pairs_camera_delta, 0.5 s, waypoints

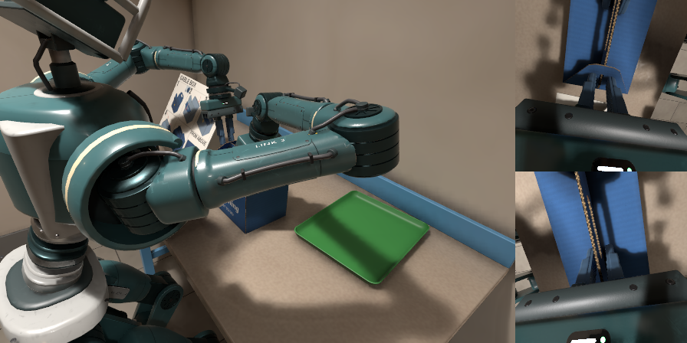R -18 -4 814, -22 67 71, 81 -27 52, 16. L -90 -92 880, 12 95 30, -82 27 -51, 18. Base. Camera 536, 3 -87 -49

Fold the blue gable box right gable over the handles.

R: position x=+30 y=-54 z=-76 rotation rx=+5.2 ry=-1.3 rz=+3.4 grip=+2 | L: position x=+0 y=-1 z=+0 | base forward=+0 left=+0 turn_left=+0.0
